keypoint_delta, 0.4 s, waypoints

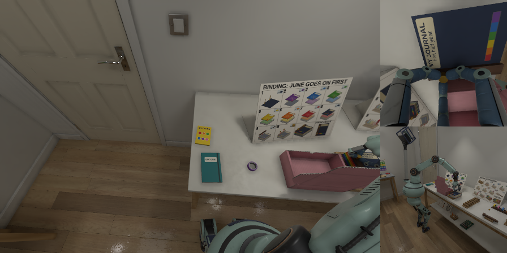R 726 648 272, 0 100 0, -67 0 -75, 13, tips 0 -15 132, 13 6 132, -13 6 132. Base. Head 0 56. Camera 726, 0 83 56, 100 0 0

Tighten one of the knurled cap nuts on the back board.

R500500500494500489507500512t500505497i493496496m507494495 B500500500 E500500
